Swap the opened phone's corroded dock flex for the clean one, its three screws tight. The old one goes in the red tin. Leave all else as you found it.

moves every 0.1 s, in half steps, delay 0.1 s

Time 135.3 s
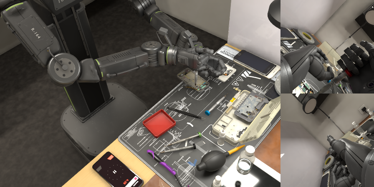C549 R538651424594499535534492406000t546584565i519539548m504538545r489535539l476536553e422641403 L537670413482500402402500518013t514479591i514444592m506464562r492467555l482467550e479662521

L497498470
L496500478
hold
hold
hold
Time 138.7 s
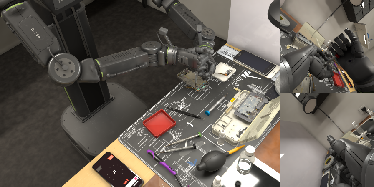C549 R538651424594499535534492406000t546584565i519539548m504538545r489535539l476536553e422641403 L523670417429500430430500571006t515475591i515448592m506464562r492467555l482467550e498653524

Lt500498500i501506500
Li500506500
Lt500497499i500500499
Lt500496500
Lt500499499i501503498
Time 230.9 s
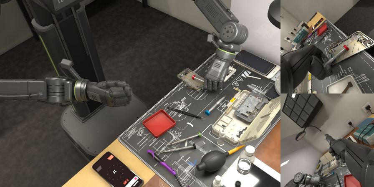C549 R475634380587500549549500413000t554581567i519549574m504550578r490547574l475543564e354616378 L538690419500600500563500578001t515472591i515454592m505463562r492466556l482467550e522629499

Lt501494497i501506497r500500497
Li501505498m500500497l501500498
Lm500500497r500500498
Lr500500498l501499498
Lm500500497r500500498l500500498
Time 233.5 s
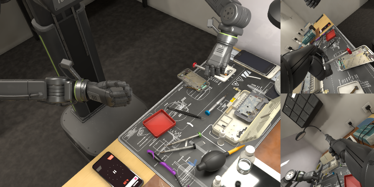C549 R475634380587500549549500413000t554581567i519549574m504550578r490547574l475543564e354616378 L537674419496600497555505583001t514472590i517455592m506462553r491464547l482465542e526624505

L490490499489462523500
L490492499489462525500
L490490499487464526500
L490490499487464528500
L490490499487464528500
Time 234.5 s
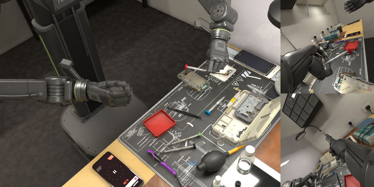C549 R475634380587500549549500413000t554581567i519549574m504550578r490547574l475543564e354616378 L532670416466589470497531595001t515472591i517454592m506462553r491464547l482465542e523631520

L490492499488468532500
L490492501486468532500
L488492499486470532500
L488494501486470534500
L488494499486470534500
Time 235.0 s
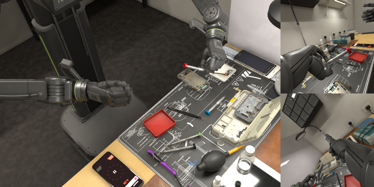C549 R475634380587500549549500413000t554581567i519549574m504550578r490547574l475543564e354616378 L530668416455576453468536588001t515472591i517455592m506462553r491464547l482465542e520634526

L488494499486472534500
L488494499484472534500
L488494499484472534500
L488494499484472534500
L490494499484472534500
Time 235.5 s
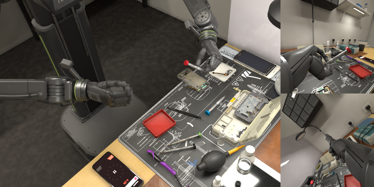C549 R475634380587500549549500413000t554581567i519549574m504550578r490547574l475543564e354616378 L528667415450558435442533574001t515472591i517455592m506462553r491464547l482465542e515639530

L488494499484474534500
L486494500482474534500
L486494500482474534500
L486494500482476534500
L486494498482476534500
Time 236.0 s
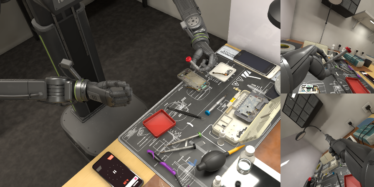C549 R475634380587500549549500413000t554581567i519549574m504550578r490547574l475543564e354616378 L525665414453536420421524557001t515472591i517455592m506462553r491464547l482465542e509644533

L486494498480476535500
L486494498480476535500
L486494498478476535500
L488494497480476533500
L488496499481480528500
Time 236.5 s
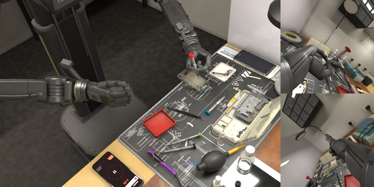C549 R475634380587500549549500413000t554581567i519549574m504550578r490547574l475543564e354616378 L523663413461512409409509540001t515472591i517455592m506462553r491464547l482465542e498652532

L492498501486484522500
L494498501492490515500
L498498500495494507500
hold
hold
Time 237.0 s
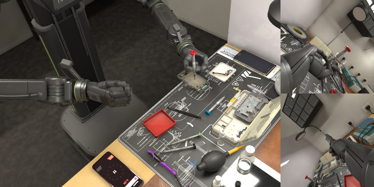C549 R475634380587500549549500413000t554581567i519549574m504550578r490547574l475543564e354616378 L522662412469500405405500531001t515472591i517455592m506462553r491464547l482465542e487658530

Lt502495497i500505497
hold
hold
R525494521i500501502m500501502r500501502l500501502 L498498502500500502500
R549488541 L496498504502500502500
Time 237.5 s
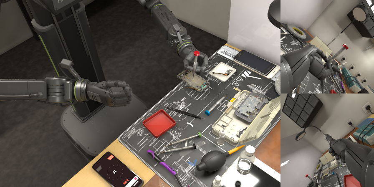C549 R475634380587500549549500413000t554581567i519549574m504550578r490547574l475543564e354616378 L522662412469500405405500531001t516472590i516455592m506462553r491464547l482465542e486659530

R575482560 L496500504502500504500
R586480567 L498500504
R591480572
R591482572 L498498502502502502500
R593482574 L496498502502502504500
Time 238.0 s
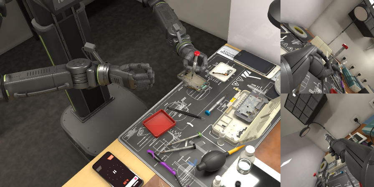C549 R491630393587500549549500413000t554581567i519550576m504551580r490548576l476544565e369620375 L521663412470501405405497530001t516472590i516455592m506462553r491464547l482465542e489657531

R593482574 L496498504502500504500
R593482574 L496500504502500504500
R593484572 L496498504502500504500
R593484572
R593486570 L496498502502500504500t499495498
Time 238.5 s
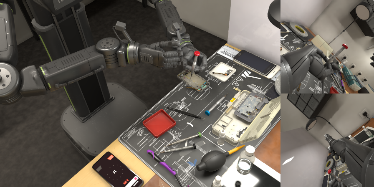C549 R512627408587500549549500413000t554581567i519550576m504551580r490548576l476544565e393623376 L521662413469501405405494531001t516472590i516455592m506462553r491464547l482465542e494654533

R590496566
R585506561e598508543 L496498502502500504500
R568518547
R548526531 L496498502502500502500
R524522515
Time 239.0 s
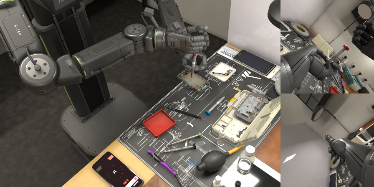C549 R530628421587500549549500413000t554581567i519550576m504551580r490548576l476544565e415625384 L521662413469502405405491530001t515471590i516454592m506462553r491464547l482465542e497652534

hold
hold
hold
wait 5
R496498498 L496498498
hold
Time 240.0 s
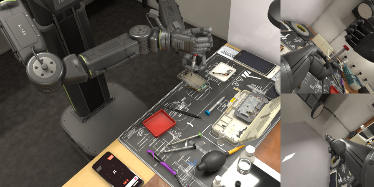C549 R532630422587500549549500413000t554581567i519550576m504551580r490548576l476544565e418627386 L520663413469503405405491530001t515471590i516454592m506462553r491464547l482465542e498652534

R496498498
hold
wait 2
R506506497503500508500
R512514497506500515500
R512522497
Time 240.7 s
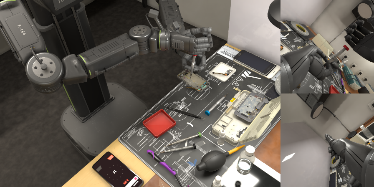C549 R532630421587501549549501413000t554581567i519550576m504551580r490548576l476544565e418626386 L520662413469503405405491530001t515471590i516454592m506462553r491464547l482465542e499652534

R504524500
R498520500500500504500
R496516500
R498508502
R500504504
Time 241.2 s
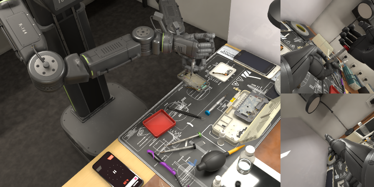C549 R534635421587505549549506413000t554581567i519550576m504551580r490548576l476544565e419626387 L520662413469503405405491530001t515471590i516454592m506462553r491464547l482465542e499652534

R503500506
R503500506
R500498504
hold
hold
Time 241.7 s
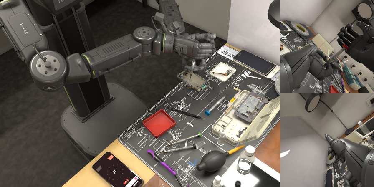C549 R535636422587506549549506413000t554581567i519550576m504551580r490548576l476544565e420626387 L520662413469503405405491530001t515471590i516454592m506462553r491464547l482465542e499652534

hold
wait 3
Ri500496491m500495490r500496491l500497492
hold
Ri500495491m500495490r500495491l500497492
Ri500494491m500494490r500495490l500496492
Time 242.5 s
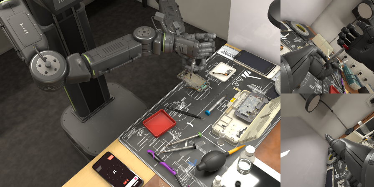C549 R535636422587506549549506413000t554581567i519547568m504547571r490544568l475541558e420626387 L520662413469503405405491530001t515471590i516454592m506462553r491464547l482465542e499652534

Ri500495491m500494490r500495490l500496492
Ri500496491m500495490r500496490l500500501
Ri500501500m500501500r500501500l500500501
Rt498501500i500500499m500500499r500501500l500501500
Rt497501500i500500499m500500499r500500499l500500499
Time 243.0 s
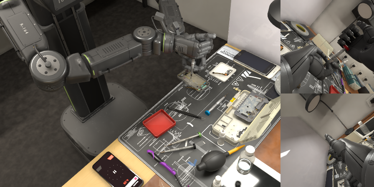C549 R535636422587506549549506413000t554581567i519542559m504542561r490539558l476538555e420626387 L520662413469503405405491530001t515471590i516454592m506462553r491464547l482465542e499652534

Rt496502500i500500499m500500498r500500499 Lt500496499i501506497
Ri500500498m500500498r500500499l500500499
Rt497502499m500500498r500500499
Rt498501499i500500497m500500497r500500498
Rr500500498
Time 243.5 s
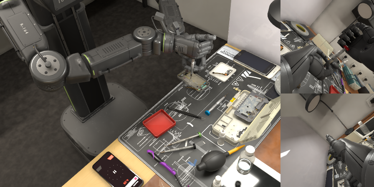C549 R535636422587506549549506413000t549583566i519542556m504542558r490540556l476538554e420626387 L520662413469503405405491530001t514472591i516455592m506462553r491464547l482465542e499652534

Rt498500500i500500498m500500497r500500498
Rt498501500i500500498r500500498
Ri500500498m500500498r500500498
Rt498501500i500500498m500500498r500500498
Ri500500498m500500498r500500498
Rm500500498r500500498
Ri500500498m500500498r500500498
Rm500500498
Ri501500498m500501498r500500498
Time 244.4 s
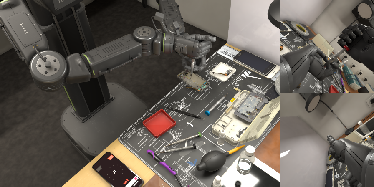C549 R535636422587506549549506413000t546584566i519541552m504541553r490540551l476538554e420626387 L520662413469503405405491530001t514472591i516455592m506462553r491464547l482465542e499652534

Rm500501498
Ri500500498m500501497
Rr500500498
Ri500501498
Ri500501498m500501497
Rr500500498
Ri500501498m500501497
